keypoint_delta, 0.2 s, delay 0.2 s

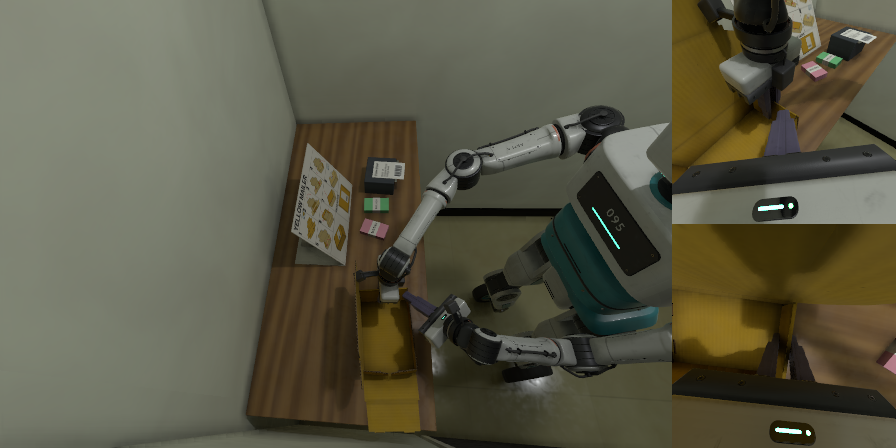R 31 1027 326, -12 99 0, 0 0 100, 18. L 107 951 293, -52 58 62, 73 -8 68, 0. Base. Camera 1061, -9 86 50, 99 11 0

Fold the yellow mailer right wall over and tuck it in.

R500503501499499504499499495 L477531530502498504496499498
